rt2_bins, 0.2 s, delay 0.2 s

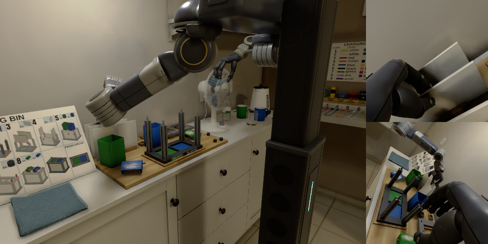R 340 -286 355, 10 29 -95, 30 90 31, 42, tips 15 18 124, 21 75 125, 4 75 125, -12 76 122, -28 78 110. L 656 199 147, 0 0 -100, -100 0 0, 0, tips 15 -41 124, 23 -54 126, 7 -54 125, -10 -42 56, -20 -39 53. Base. Camera -317 658 449, 69 -67 -27, -70 -71 -2

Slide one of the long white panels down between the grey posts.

0 128 128 128 128 128 128 142 128 128 128 128 128 128 128 128 128 128 128 128 128 128 128 128 128 145 128 128 128 255 128 128 128 128 128 128 128 128 128 128 128 128 128 128 128 128 128 128
